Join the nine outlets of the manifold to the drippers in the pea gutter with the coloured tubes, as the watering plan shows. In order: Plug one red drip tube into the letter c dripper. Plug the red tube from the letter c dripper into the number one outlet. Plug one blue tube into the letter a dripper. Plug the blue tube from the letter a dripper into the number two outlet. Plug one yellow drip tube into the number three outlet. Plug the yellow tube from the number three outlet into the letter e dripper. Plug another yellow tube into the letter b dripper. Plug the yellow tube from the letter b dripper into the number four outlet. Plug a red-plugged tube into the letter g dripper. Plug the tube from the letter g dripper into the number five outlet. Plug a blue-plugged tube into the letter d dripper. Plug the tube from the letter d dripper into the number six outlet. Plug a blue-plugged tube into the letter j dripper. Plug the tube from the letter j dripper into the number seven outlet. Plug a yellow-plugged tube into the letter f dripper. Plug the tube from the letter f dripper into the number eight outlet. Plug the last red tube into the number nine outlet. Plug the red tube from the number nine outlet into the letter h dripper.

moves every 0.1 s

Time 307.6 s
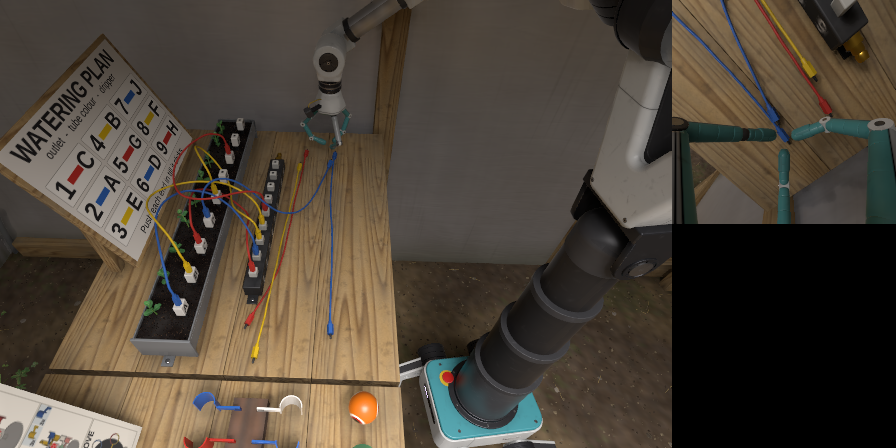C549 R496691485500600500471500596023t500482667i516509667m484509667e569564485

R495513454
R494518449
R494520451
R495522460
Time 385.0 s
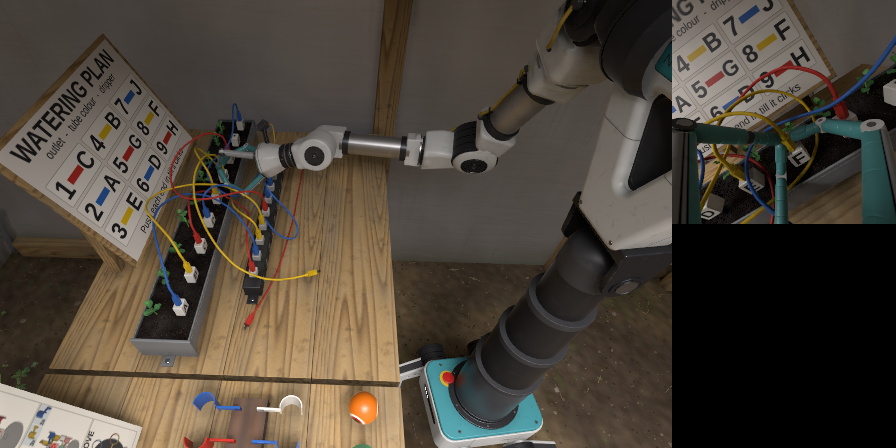C549 R420672442405530511532584544006t500491665i513506669m495499666e579644429

R501507498
R500507499
R501507500
R502507501
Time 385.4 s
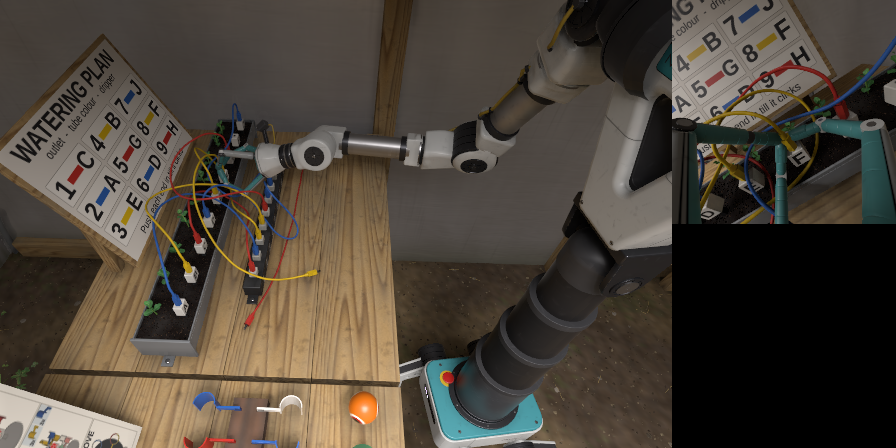C549 R420672442405530511532584544006t500491665i513506669m495499665e578644429

hold
R502507500
hold
R502507499
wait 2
R502502499
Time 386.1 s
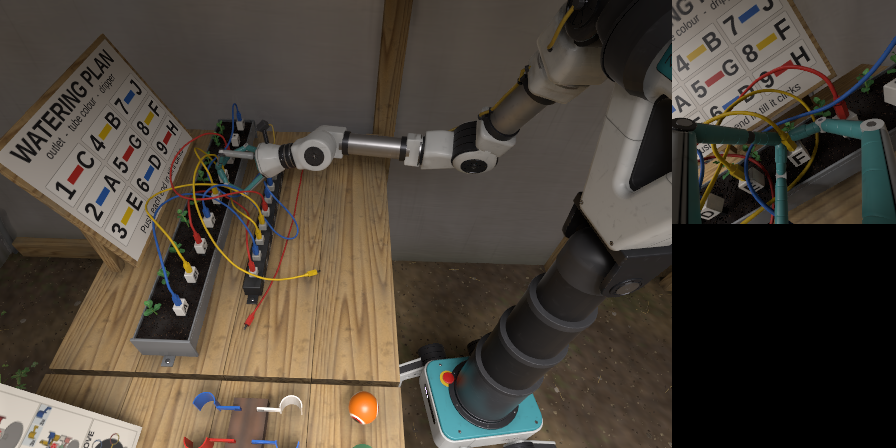C549 R420672442405530511532584544006t500491665i513506669m495499665e578644429

R501498499
R501496499t500505498i488494492m505502496
R501495499t500496501i497499496m496507500
R501495499t500490503i504503498m490510502
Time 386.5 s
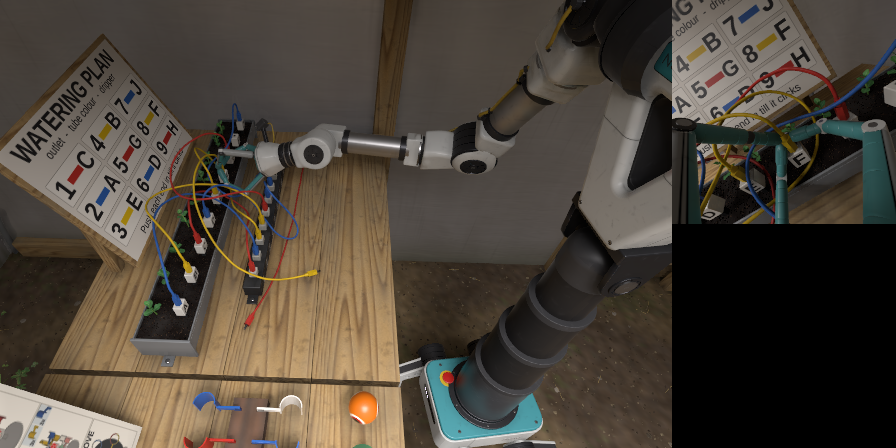C549 R420671442406531511532584544010t500489665i512507668m491502665e579644429

R501494499t500489503i506503498m489510502
Rt500492502i506503500m491508502
Rt500498500i503501500m494506501
R501497498i500500501
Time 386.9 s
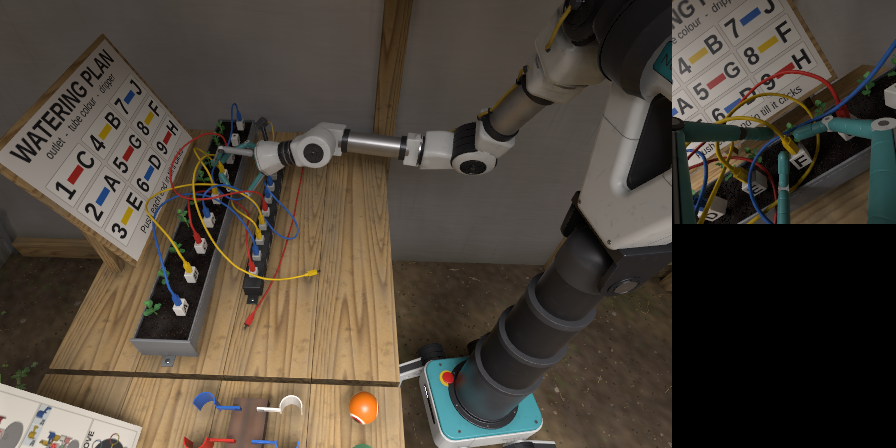C549 R420670442405531511532584544030t500479667i518510667m481511667e579645428

Rt500501500m498503501
Ri499500500
Rm499501500
R501498499t500503498i496498498m504497498
hold
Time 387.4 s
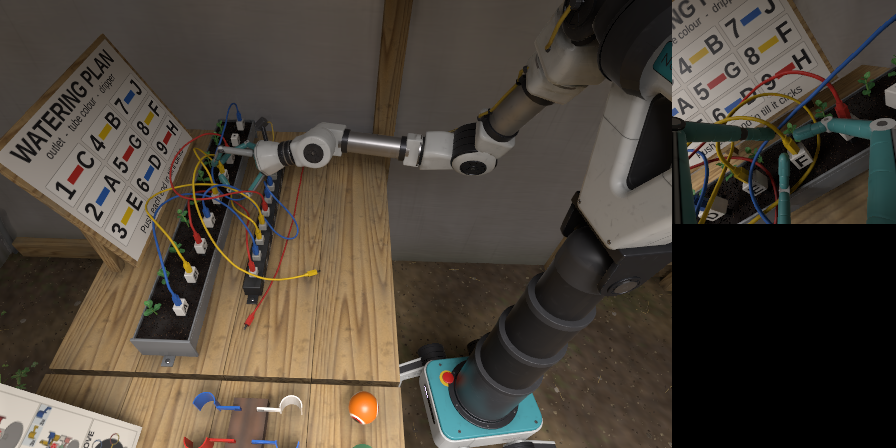C549 R420670442405531511532584544029t500481667i516510667m480512667e579645428

R503498499t500502499
R505497499m502499500
R509495498t500501501i499499500
R514493497
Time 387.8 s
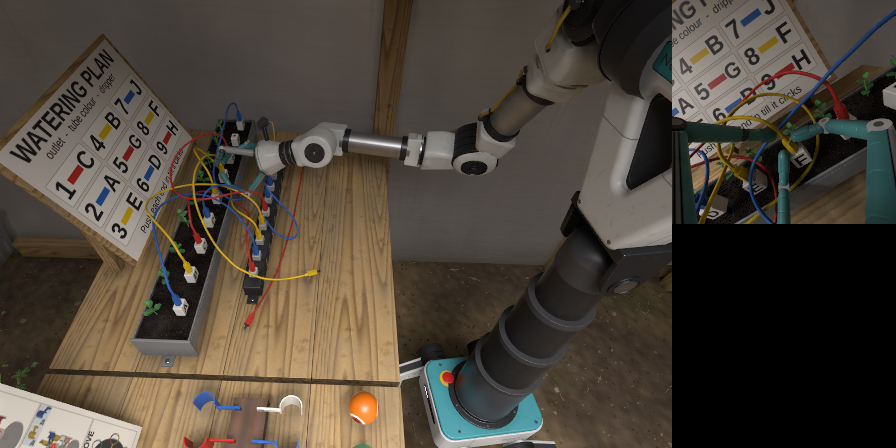C549 R421670442405531511532584544022t500483666i514508666m484509666e580645428

R516488497
R517482497t500497501i504502501m499501501
R515472498
R511462498i503502501
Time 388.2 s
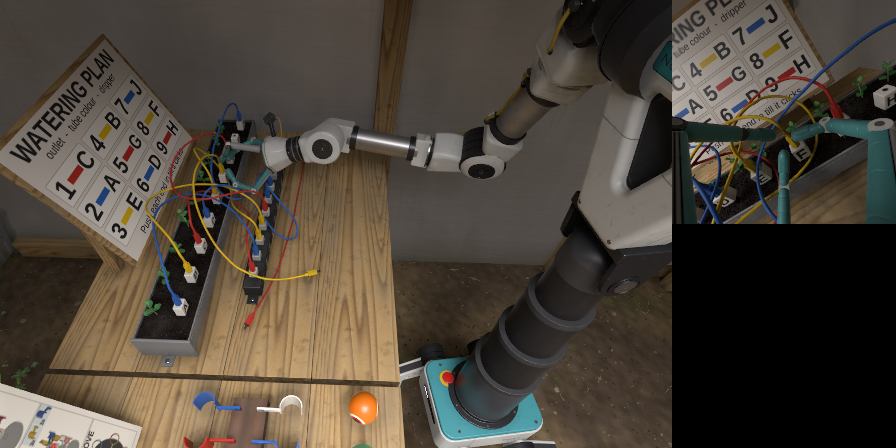C549 R426666442405531511532584544025t500481667i516509667m483510667e584646426

R508450498t500501500i499500501m501499501
R508440498
R511435496500498499500m501499500
R518437494499494497500
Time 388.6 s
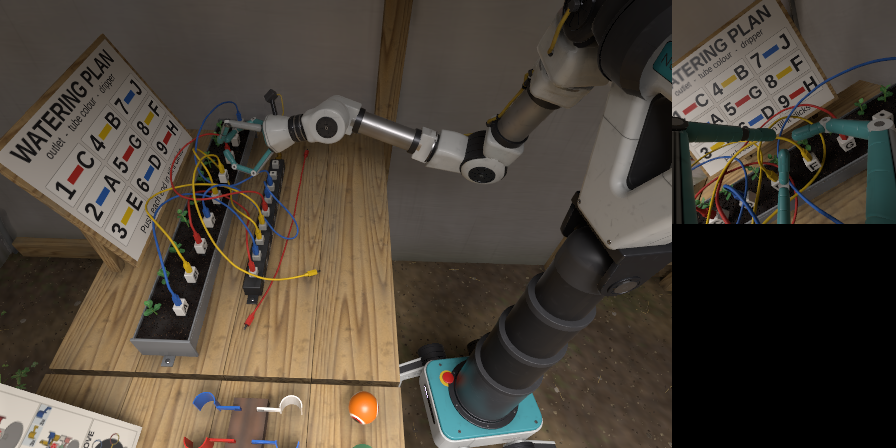C549 R428649441405531510532584544023t500482667i515509668m484509668e584647424

R528450488499486493500
R539470480498476488500
R547488474498467484500
R552500470497462481500
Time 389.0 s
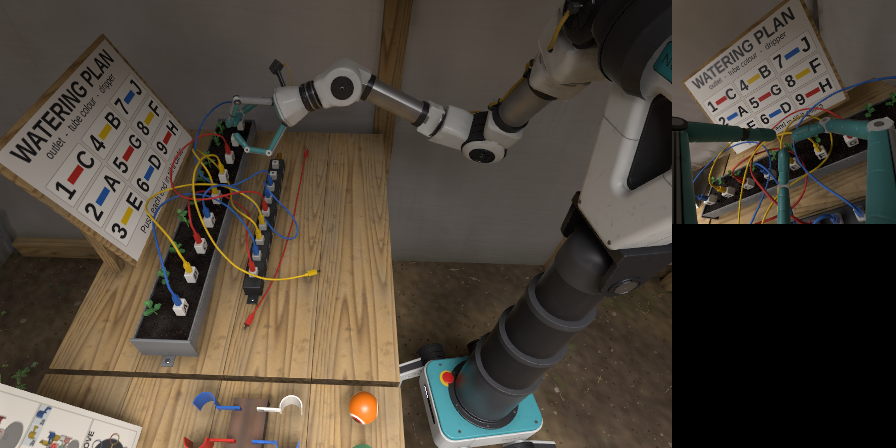C549 R438638435409540492532581549023t500482667i515509668m484509667e588641439

R554506468499460480500e511458564
R554511468501459480500
R552516469505459480500
R551520470507458481500
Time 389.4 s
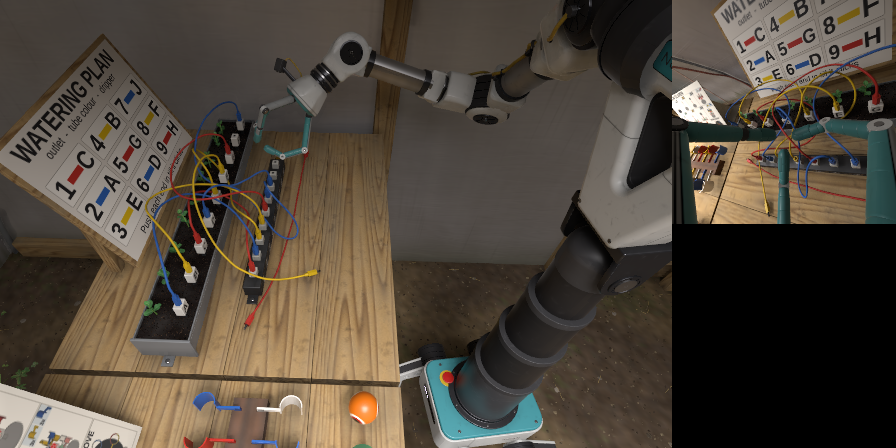C549 R456643423431558458525575562023t500482667i515509668m484509667e590629457

R549523471509460481500
R547525470510463480500e472472522
R542528467512474479500e471479515
R533533462515490478500e472487506
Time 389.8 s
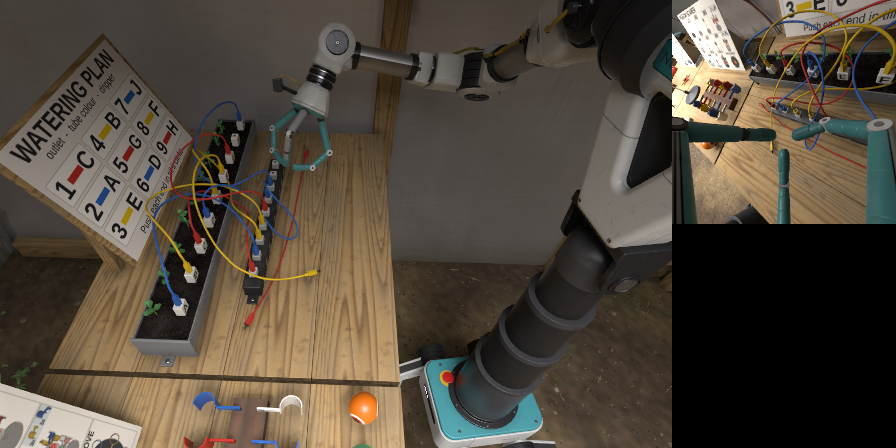C549 R472652413465575443512564576023t500482667i515509668m484509667e583620465

R525539457518505478500e472495498
R519542453520516479500e468504487
R515544452522522479500e462513476
R513544451523525480500e456520464
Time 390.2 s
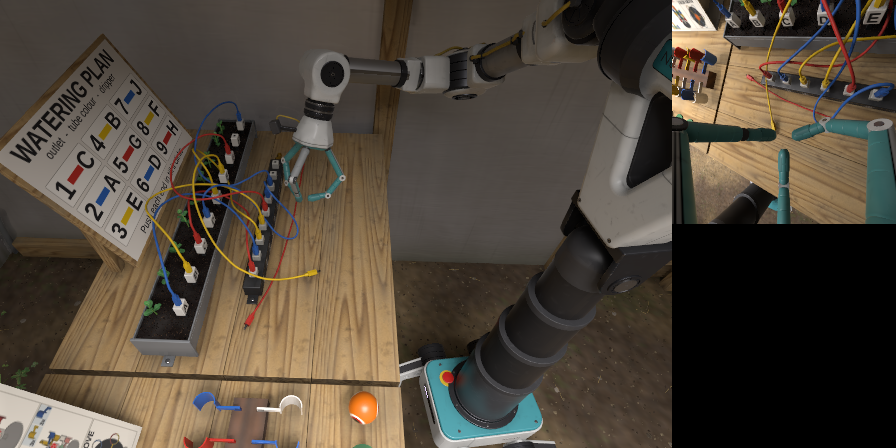C549 R480666400480591462533542584023t500482667i515509668m484509667e574620463

R512544452523525481500e454523455
R511543454522524483500e456523450
R510544459519520485500e460514457
R509545467515515489500e469508467
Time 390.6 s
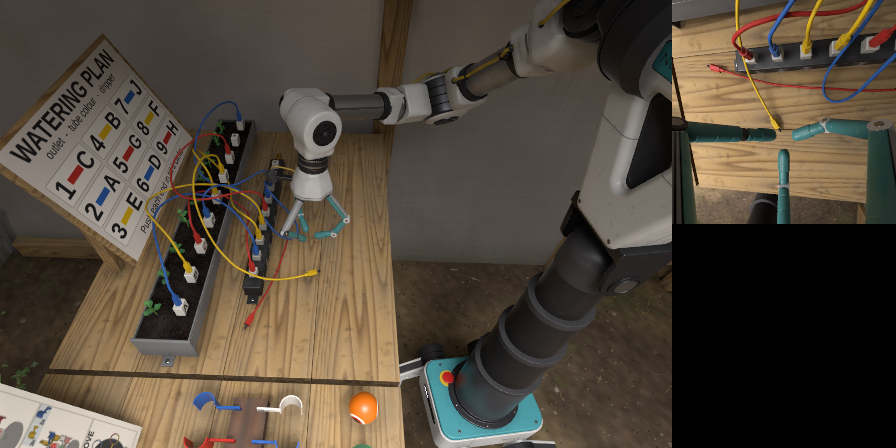C549 R484681388493599488560514579023t500482667i515509668m484509667e559627448

R507544475511510493500e476501479
R506541482508506496500e485501486
R504532488505504498500
R503519493503502499500
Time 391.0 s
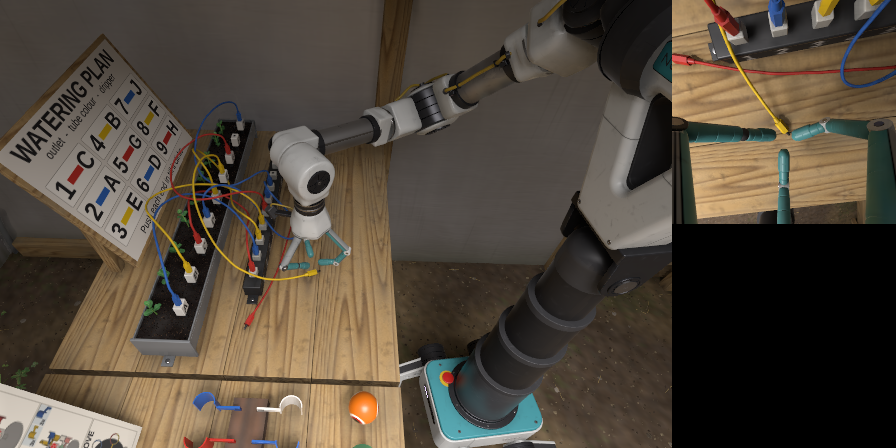C549 R486695382500600499568501573023t500482667i515509668m484509667e553628442

hold
R502502498
hold
hold
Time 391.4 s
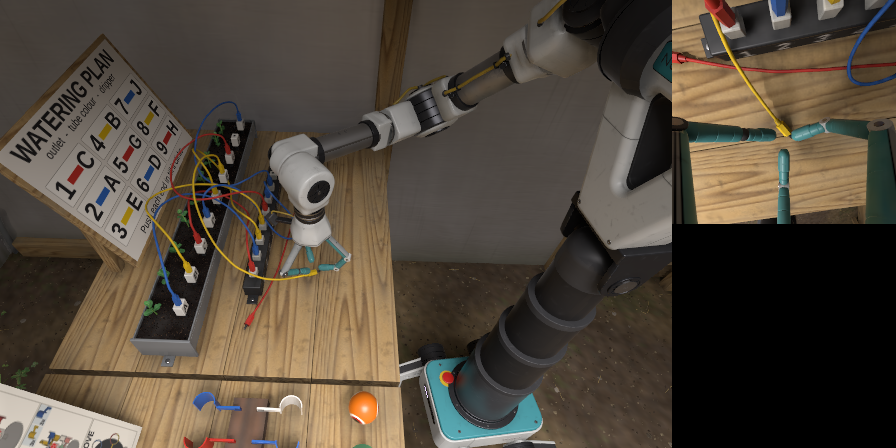C549 R486697381500600500569500573023t500482667i515509668m484509667e552628441

hold
R499506498498495505500
R497512497496491510500
R497517497496490511500
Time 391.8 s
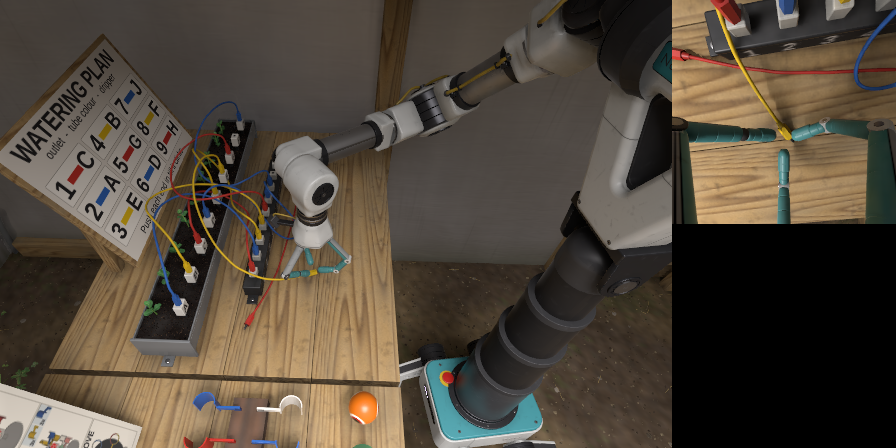C549 R485699380495600498564505576023t500482667i515509668m484509667e554628442

R497517497496491510500
R498516497498494507500
R498513497
R499509498
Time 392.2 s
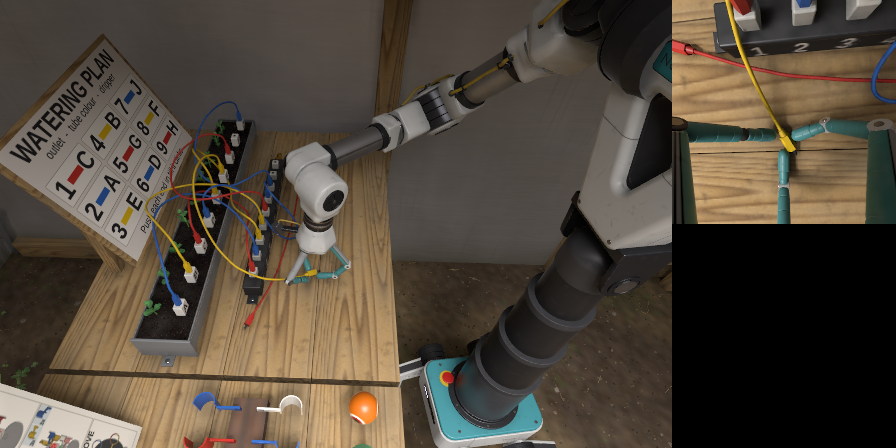C549 R484705380488599495559511580023t500482667i515509668m484509667e558629444

hold
hold
Rt500502500i498498500m502499501
Rt500505500i496497500m503498501
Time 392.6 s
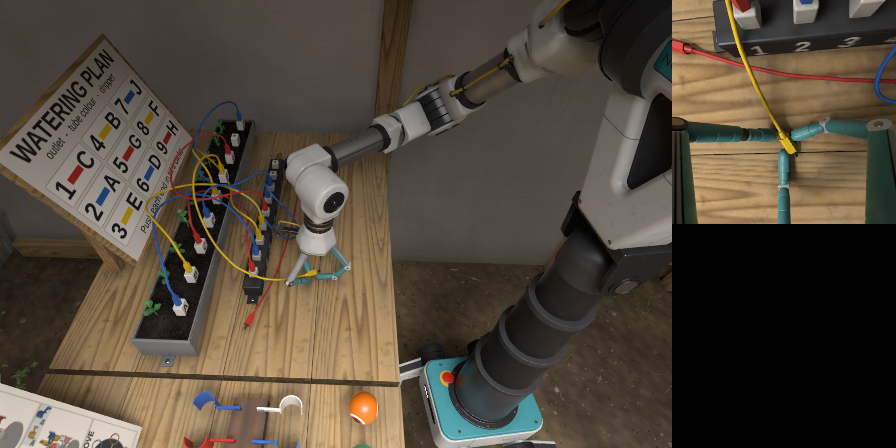C549 R484705379488599495559512580021t500483667i514508668m485509666e558629444

Ri496497500
Rt500505500i500500499m499501501
Rt500501500i498499499m500500501
Rt500502498i495497497m503498499
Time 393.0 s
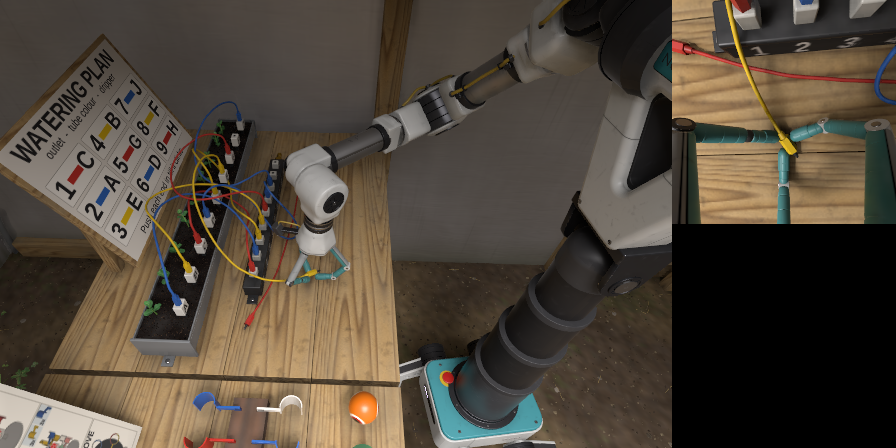C549 R484705379488599495559512580016t500488668i514508668m486508666e558629444

Rt500502498i493496497m504498499
R501496500500500499500t500503498m505498499
R501491499501500498500
R501485499502500496500m503500500
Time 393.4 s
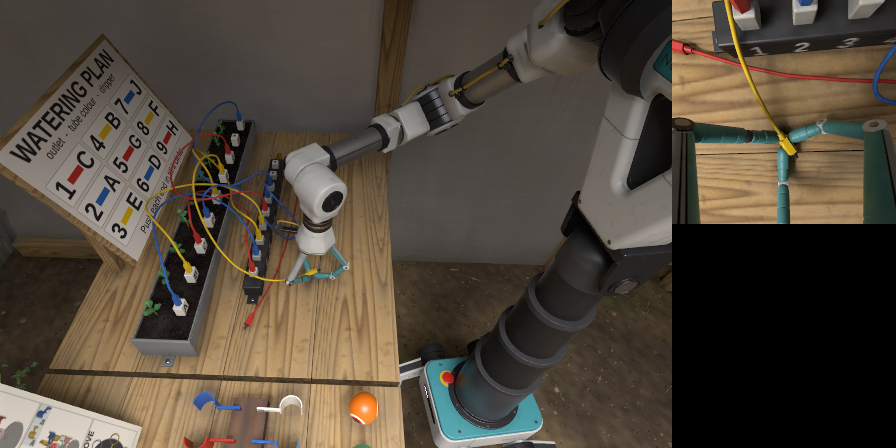C549 R484704380489599495559511580013t500488666i512507667m488506666e558629444

R501481499503500494500
R501476499504500492500
R501474499504500490500
R501479499
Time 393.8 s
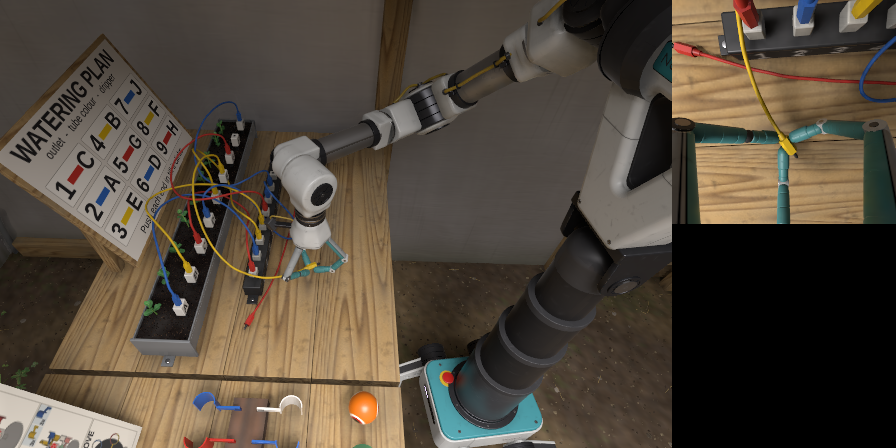C549 R484697380497600499559503580013t500488666i512507667m488506666e552627442

R501487499502500495500
hold
hold
Rm504501498
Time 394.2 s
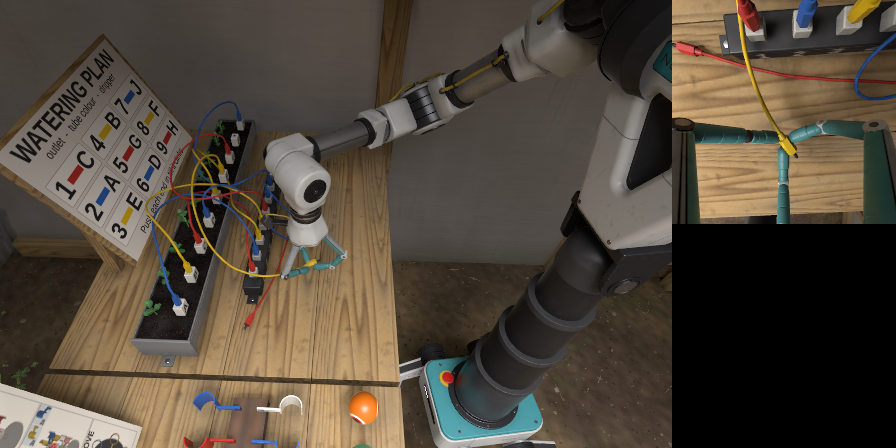C549 R485696380500600500559500581013t500488666i512507667m488506666e550626441

hold
R501497500500500501500t500503499i494495497m505500498
R499488502497498504500t500505497i491493495m507498497
R497478506494495507500t500506497i490493494e513494520
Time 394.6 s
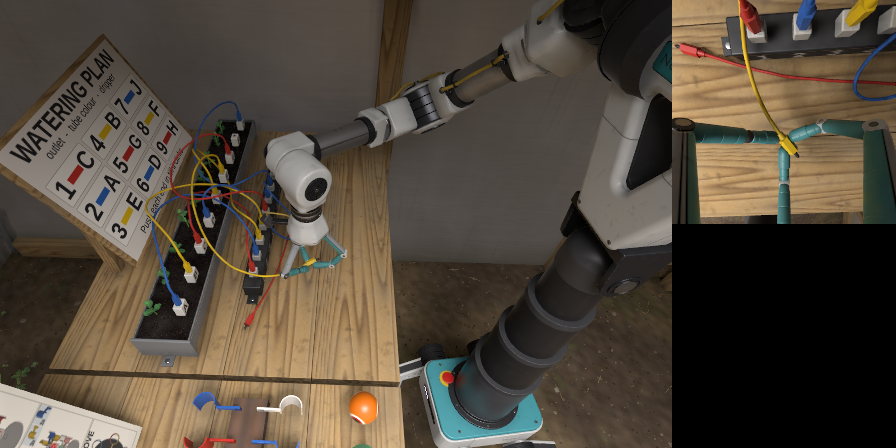C549 R484694380498600499559502581012t500489666i512506667m490506665e550626442

R495466510490492511500
R495456513487489514500t500507497i489494494m506496497
R492447516485487518500
R491441518483485520500
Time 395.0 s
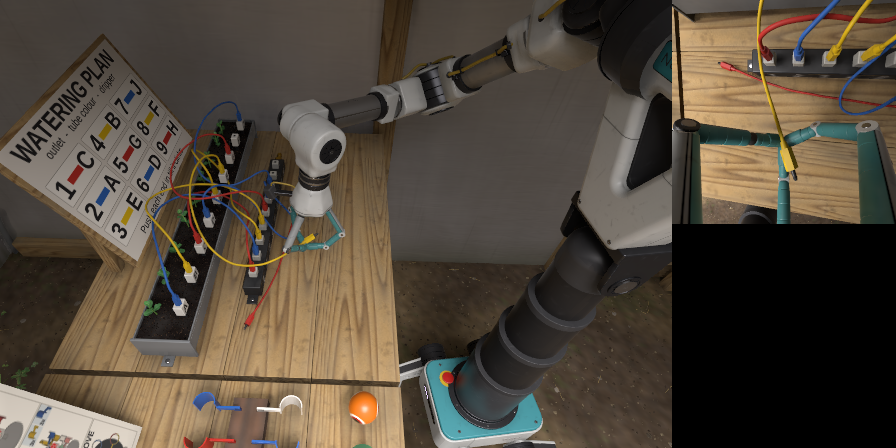C549 R481681383484597484547522586000t500494664i505503664m494503663e557622453

R491439521482485522500t500504499i494497498m504498499
R490441525483486523500e546466551
R487452536485492524500t500500504i499500504m500500505e553465548
R484464548488498524500t500501504i498499503m501499504e558465543
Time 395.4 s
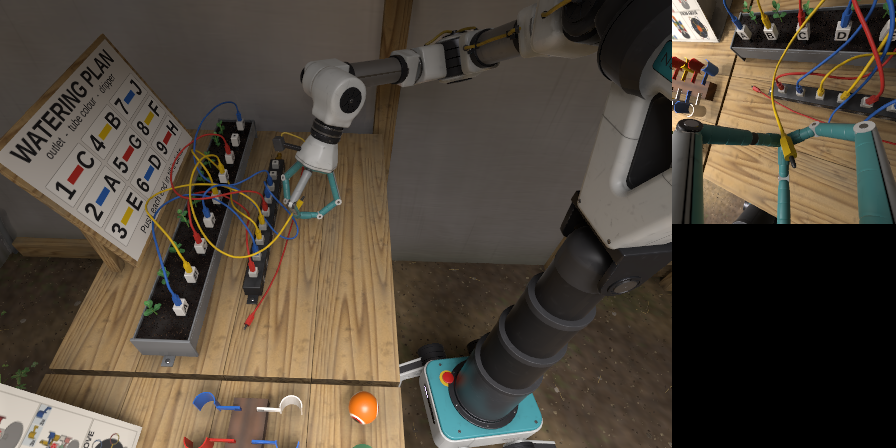C549 R476663391464587465527546585000t500494667i505503667m494503666e570611469

R481476559490504525500t500502503m502499503e561464538
R480483565492507525500t500501500i499499500m501500500e562470529
R480487568492509525500t500504497i495497497m505497497e561481518
R479489570493510525500t500507495i491495494m509495495e559497506
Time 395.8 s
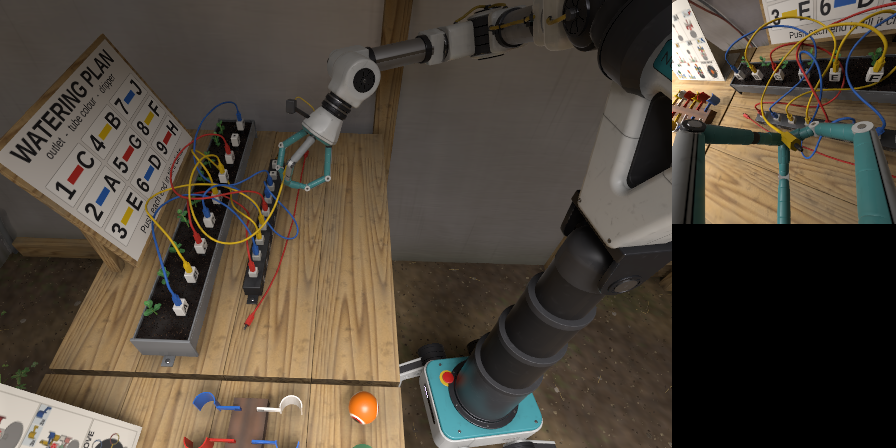C549 R468657411442571460519560578000t500496667i504502668m494503668e588602479

R479490571493511525500t500509494i489494492m511494493e556515493
R479493572493512525500e552536477
R481503570491513523500i490494493
R482516567489515521500m510494494
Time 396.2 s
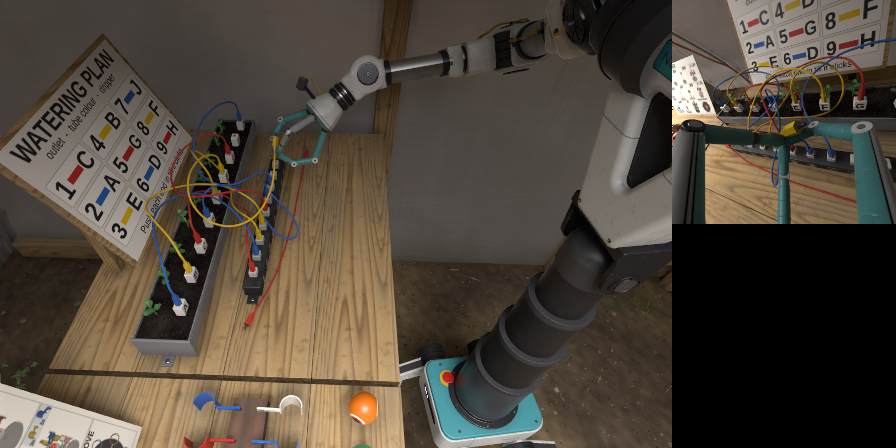C549 R460654433422550463511570571000t500496667i504502668m495503667e604609474

R483530562486516518500
R484539556485517516500
R485543547484516514500
R486543538484514511500
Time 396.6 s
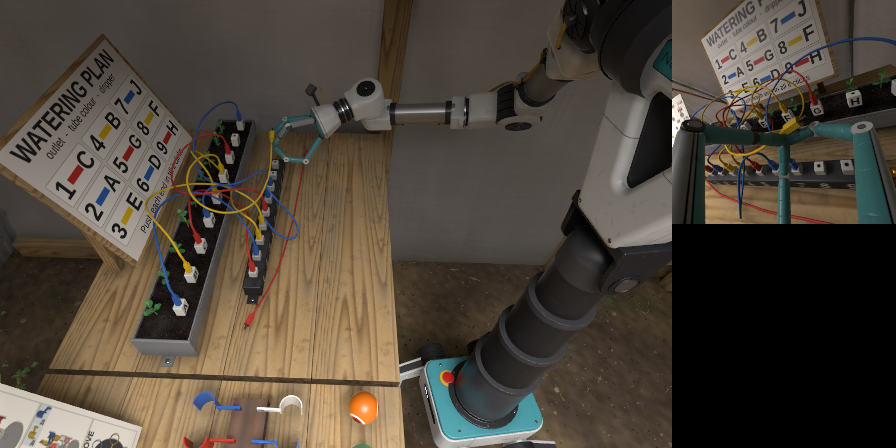C549 R455664453409530471509582556000t500496667i504502668m495503667e607632452

R486540525484511507500
R487537515485509504500
R489531506487507501500
R491525501489505499500
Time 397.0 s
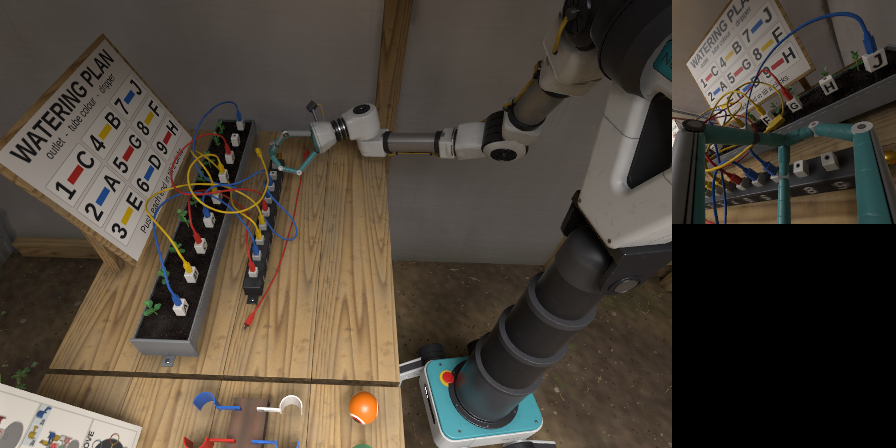C549 R450676459405522475510590542000t500496667i504502668m495503667e599642437

R495515498t500503498i495497497m504497498
Rt500501499i497499499m503498499
R500502498
Rt500502498
